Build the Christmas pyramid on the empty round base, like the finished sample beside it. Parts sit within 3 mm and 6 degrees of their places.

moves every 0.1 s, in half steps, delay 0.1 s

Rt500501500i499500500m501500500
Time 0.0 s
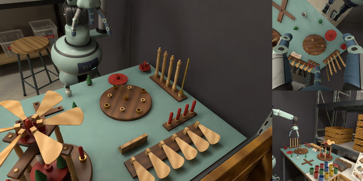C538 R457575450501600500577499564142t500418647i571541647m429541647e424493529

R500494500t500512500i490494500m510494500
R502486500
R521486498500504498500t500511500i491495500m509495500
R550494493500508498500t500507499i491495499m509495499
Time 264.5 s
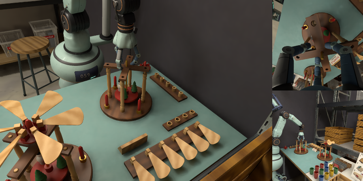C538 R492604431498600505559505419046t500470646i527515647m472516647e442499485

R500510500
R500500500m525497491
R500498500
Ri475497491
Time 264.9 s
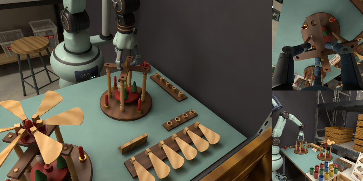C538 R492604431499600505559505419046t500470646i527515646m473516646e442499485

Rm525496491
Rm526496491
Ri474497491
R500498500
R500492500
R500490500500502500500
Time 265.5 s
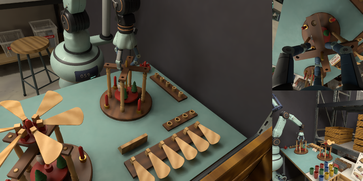C538 R492604431498600505559505419046t500470646i527515647m473516647e442499485

R500496502500506500500i473496490
R500500502502506500500m527496490
hold
Rm527495490
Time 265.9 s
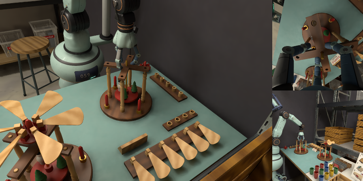C538 R492603431499600506556506417046t500470646i527515647m473516647e442499485

hold
Ri472496490m528495490
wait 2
R500502500
R500506500i471496489
R500510500m528495489
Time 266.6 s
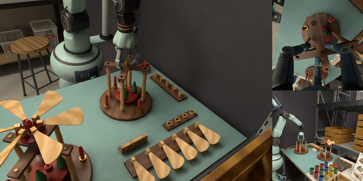C538 R492604431499600506556506417046t500470646i527515647m473515647e442499485

R500510500500500502500m529495489
R500510500
R500510500
R500512500
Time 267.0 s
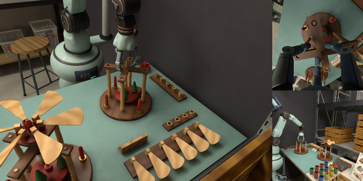C538 R492606431498600506556506417046t500470646i527515647m473515647e443500484

R500510500i470496488m529495488
R500506500
R500504500m529494488
hold
Ri469495488
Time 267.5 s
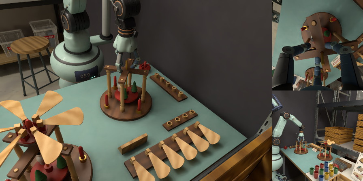C538 R492608431498600506556506417045t500470646i527515647m473515647e443500483

Rm530494488
Rt500487501i492501498m507501498
Rt500487500i513508500m487508500
Ri513508500m487508500
Ri514508500m486508500
R500500500
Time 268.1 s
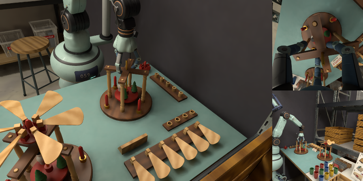C538 R492608431498600506556506417065t500458647i534520647m466520647e443500483

Ri501500500m499500500
Ri497498500m503498500
hold
hold
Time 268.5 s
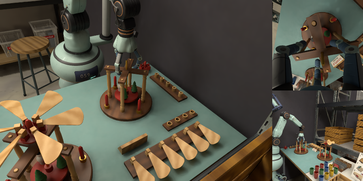C538 R492608431498600506556506417073t500457646i540523647m460523647e443500483

Rm502499500
hold
Ri499500500
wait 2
R498500504498498500500
R495498508
R496498506
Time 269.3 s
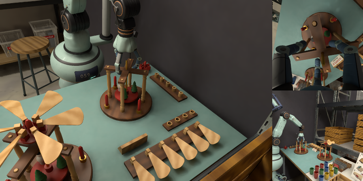C538 R492608432498600505557506418070t500457646i538522647m463521647e443500484

R498496502
R500484500
R500468502
R493458510
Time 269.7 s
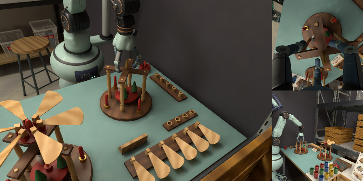C538 R491605432498600505557505418070t500457646i538522647m463521647e442499485

R486458523500496500500
R471474550500492500500
R457496575500488498500
R460518590500484498500
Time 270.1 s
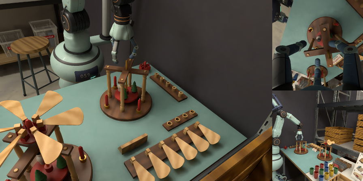C538 R487598440498600504560505420070t500457646i538522647m463521647e436496492

R472532598500480500500
R504544600500478500500
R533552604500474498500
R558556602500472496500
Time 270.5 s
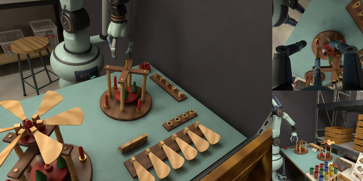C538 R484606461498600503572503430070t500457646i538522647m463521647e427494501

R572556597500472496500
R584554592500472498500
R589552586498472498500
R587552580498474496500
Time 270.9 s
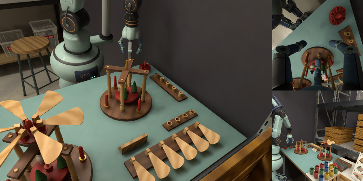C538 R499618482499600501585502447070t500457646i538522647m463521647e436495497

R583550575500476496500
R570542563502480498500
R557536550500484498500
R540530535500490496500
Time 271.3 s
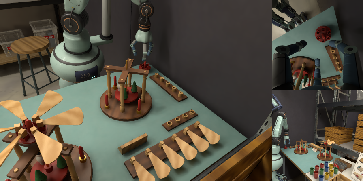C538 R515628497499600500592501462070t500457646i538522647m463521647e454500496

R527524522500492498500
R513520511
R504516504
R500512500
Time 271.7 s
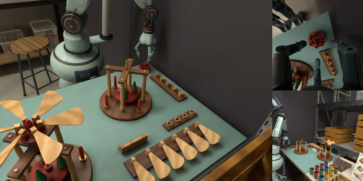C538 R520633501500600500594500466070t500457646i538522647m463521647e463504498

hold
hold
R500500500
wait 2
R498508500502502498500t500511501i489494500m511494500
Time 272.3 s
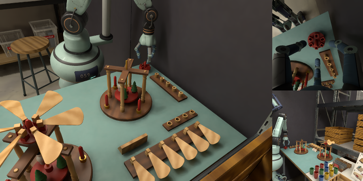C538 R520634501500600500594500466070t500457646i538522647m463521647e464504497

R494516502
R494528504502502500500t500512500i489494500m511494500
R498536502t500513500i489493500m511493500
R500534502t500505498i495497498m505497498
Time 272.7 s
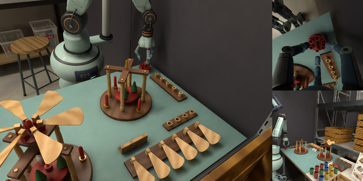C538 R519638502501600501594500465046t500469647i527516647m473516647e465505497

R500522500t500515495i482489492m518489492
R500510500500500498500t500503499i496498499m504498499
Rt500514495i484491493m516491493
Rt500498503i504502504m496503504
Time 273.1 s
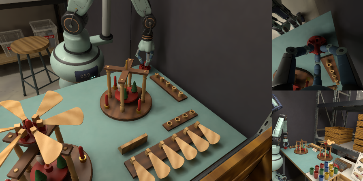C538 R519642502501600501594499465020t500480644i515509643m485509644e469508497

Rt500505498i493496497m507496497
Rt500504504i501500500m499500500
Rt500507502i498499500m502498500
Rt500507503i499500502m501499502
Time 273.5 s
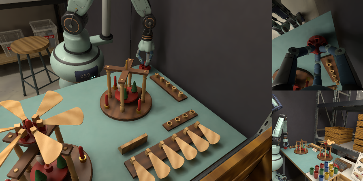C538 R519642502501600501594499465012t500485646i512507643m488507643e469508497

Rt500509501i498499503m502499503
Rt500509500i496497502m504497502
Rt500507498i494495500m506496499
Rt500504495i492494496m508495495
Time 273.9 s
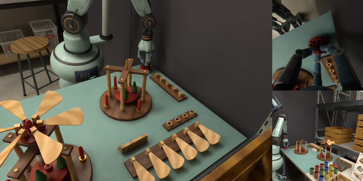C538 R519642502501600501594499465010t500491649i513508647m487508647e469508497

Rt500496496i492494494m508496494
hold
hold
Rt500501501i496504496m503502497
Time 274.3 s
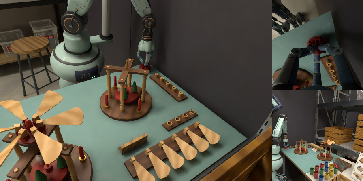C538 R519642502501600501594499465011t500487646i513504646m487505645e469508497

Rt500502502i496508496m505504496
Rt500504503i495510496m506505495
Rt500492501i505509498m496507498
Rt500489497i509504498m491505498
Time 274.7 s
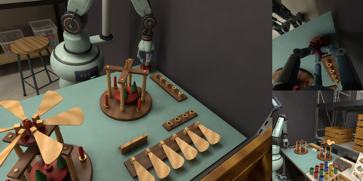C538 R519642502501600501594499465012t500488648i511513643m490509642e469508497

Rt500490497i515498500m486502501
Rt500494498i507496503m493500503
Rt500499500i499496503m500498503
Rt500501501i494497503m504498503
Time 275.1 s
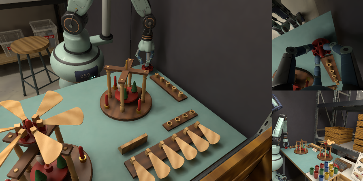C538 R519642502501600501594499465033t500478645i524512643m478512643e469508497

Ri495499502m503499502
hold
Rm501500501
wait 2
R500496500
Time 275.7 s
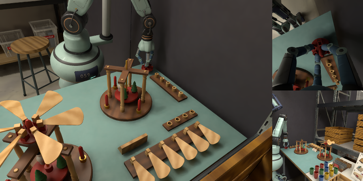C538 R519642502501600501594499465026t500479646i518511646m482511646e469508497

R500494498
R506496496
R512498493
R516500493
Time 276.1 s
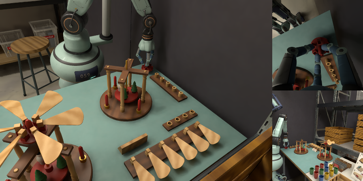C538 R520642501502600501594499465026t500479646i518511646m482511646e469507497

R514500493
R508500497
hold
hold
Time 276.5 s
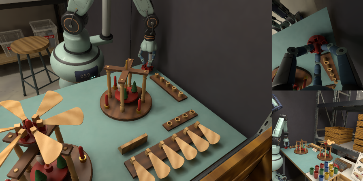C538 R523641500501600501594499465026t500479646i518511646m482511646e470508496

hold
R502500498
R504502498
R504502500
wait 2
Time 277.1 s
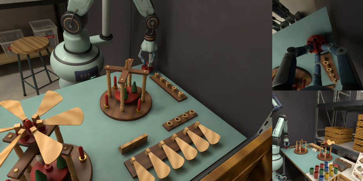C538 R523642500501600501594499465026t500479646i518511646m482511646e471509496

hold
Rt500509500i492495500m508495500
hold
Rt500508500i493496500m507496500
hold
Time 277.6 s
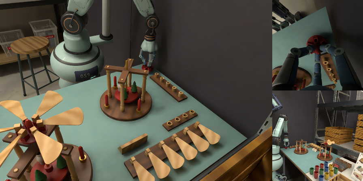C538 R523642500501600501594499465013t500486647i513507647m487507647e471509496

Rt500504500i496498500m504498500
Rt500506499i493496499m506497499
Rt500507498i491495498m508495498
Rt500508496i490494496m510495496
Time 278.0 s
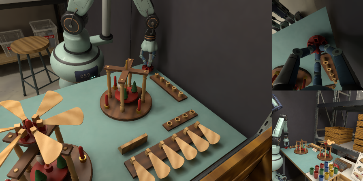C538 R523642500502600501594499465011t500487648i512507648m488507648e471509496

Rt500509495i489494494m511494494
Rt500510493i489494493m511494493
hold
hold
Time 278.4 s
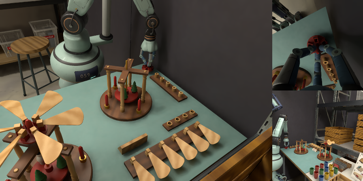C538 R523642500502600501594499465010t500488647i511507648m489507648e471509496

R500488500
R500474498500502500500
R499464488500504500500
R498458472500506500500
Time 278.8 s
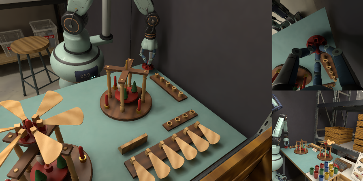C538 R523638500502600501593499464010t500488646i511507648m488507647e469507496

R499446446500510500500
R499432424498514500500
R498424408498516500500
R494418399498518500500
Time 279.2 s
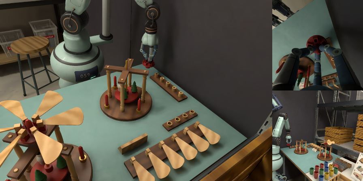C538 R523625487502600501590498456010t500488646i511507648m489507647e460503494

R490418399498520502500
R484420403498520502500
R474420404498520500500
R466418408498520500500
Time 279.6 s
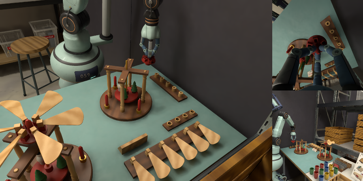C538 R521608465502600500583498444010t500488646i511507648m489507647e450500491

R456416411498520500500
R447416416498520500500
R439420422498520500500
R433422426498520502500
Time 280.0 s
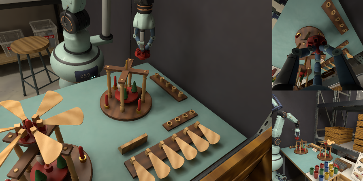C538 R510589446503600499573497432010t500488646i511507648m489507647e441497492

R434432432498518502500
R440444438498516500500
R455464453500512500500
R470486466500508502500
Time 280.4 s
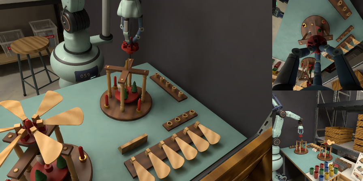C538 R497575431504600498564496423010t500488646i511507648m489507647e435496494

R485512481498504502500
R494528494
R500528500
R500520502
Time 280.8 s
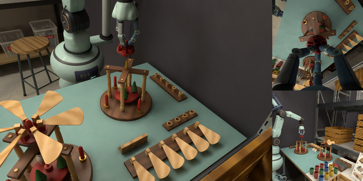C538 R494578428503600498562496422010t500488646i511507648m489507647e435496493

R500512500
R500506500
hold
hold
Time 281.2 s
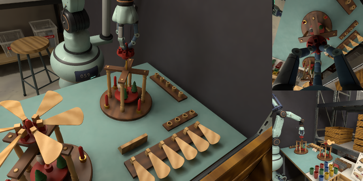C538 R494581428503600498562496422010t500488646i511507648m489507647e435496493

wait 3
R502504500498500498500
R502508502494500494500
R502510502493500492500
R502510502494500494500
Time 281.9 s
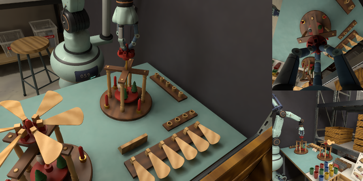C538 R494582428506600495562492422010t500488646i511507648m489507647e434496494

R502510500
R500510500
R500512500
R500512500
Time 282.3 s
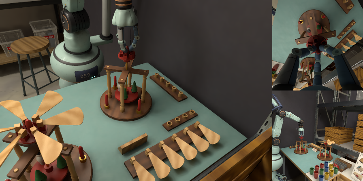C538 R494584428508599493562490422010t500488646i511507648m489507647e433495495

R500510500
R500510500
R500512500
R500512500
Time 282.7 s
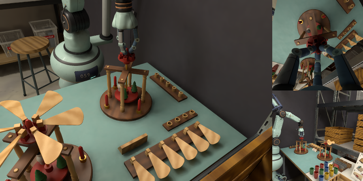C538 R494586428508599493562490422010t500488646i511507648m489507647e434495494

R500512500
R500510500
R500506500
R500504500
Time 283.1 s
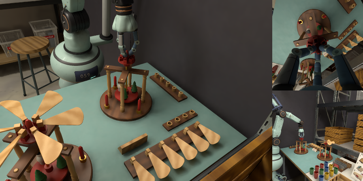C538 R494589428508599493562490422009t500488646i511507648m489507647e435496493

hold
R500500500
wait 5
Rt500490500i507504500m494504500
Rt500486499i509505500m491505500
Rt500488497i508505499m492505499
Rt500493500i506504500m493504500
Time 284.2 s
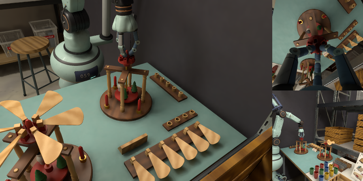C538 R494589428508599493562490422019t500482645i515509647m486509647e435496493

Rt500501502i501501500m499501500
Rt500503502i499499500m501499500
Rt500504501
hold
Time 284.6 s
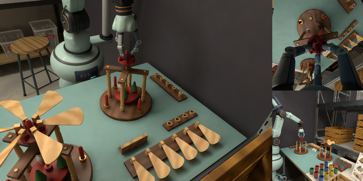C538 R494589428508599493562490422029t500477646i519512647m481512647e435496493

hold
hold
R500490500t500499501i501500500m499500500
R500476500
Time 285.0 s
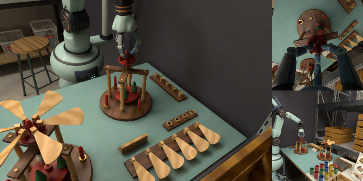C538 R494589428508599493562490422026t500479646i518511647m482511647e435496493

R500458500
R500446500
R500454500
R500470500
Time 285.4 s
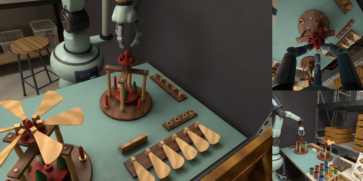C538 R494579428508599493562490422028t500478647i519511647m481511647e433495495

R500486500
R500496500
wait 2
B501500500
B509503500
